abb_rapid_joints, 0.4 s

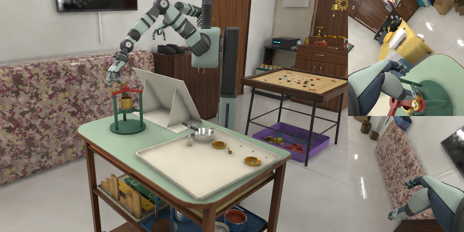R joints 168 64 46 125 80 -6 -27, 422 -330 355, 2 0 -100, 98 -18 1, 74, tips 13 -4 105, 20 83 105, 5 83 105, -8 34 55. L joints 141 7 -34 102 7 -12 38, 475 513 230, 0 0 -100, -38 -92 0, 48, tips 8 -11 104, 20 -71 105, 5 -72 105, -8 -34 55. Torso joints 739. Base. Camera -85 1968 635, 16 -92 -36, -99 -17 0
T_ROB_R: MoveAbsJ [168.4,64.5,45.9,125.5,80.3,-6.4,-26.7], vmax, fine, tool0;
T_ROB_R: g_MoveTo 74.2;
T_ROB_R: Set_thumb [12.8,-3.8,104.6];
T_ROB_R: Set_index [20.1,82.8,105.1];
T_ROB_R: Set_middle [5.3,83.3,104.9];
T_ROB_R: Set_ring [-8.5,33.9,55.3];
T_ROB_L: MoveAbsJ [140.5,6.7,-33.8,102.1,7.2,-11.6,37.6], vmax, fine, tool0;
T_ROB_L: g_MoveTo 48.3;
T_ROB_L: Set_thumb [8.3,-10.5,104.3];
T_ROB_L: Set_index [20.4,-71.0,105.4];
T_ROB_L: Set_middle [5.0,-71.8,104.9];
T_ROB_L: Set_ring [-8.2,-33.8,55.1];
Set_torso [738.7];
Set_base [0.0,0.0,0.0];

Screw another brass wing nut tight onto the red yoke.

T_ROB_R: MoveAbsJ [168.6,64.5,45.9,125.6,80.4,-6.5,-26.6], vmax, fine, tool0;
T_ROB_L: MoveAbsJ [144.2,3.9,-33.1,110.7,7.8,-7.8,38.9], vmax, fine, tool0;
T_ROB_L: g_MoveTo 50.0;
T_ROB_L: Set_thumb [14.8,-8.5,104.5];
T_ROB_L: Set_index [20.4,-71.2,105.4];
T_ROB_L: Set_middle [4.9,-71.9,104.8];
T_ROB_L: Set_ring [-8.2,-33.8,54.9];
Set_base [0.1,0.0,0.0];
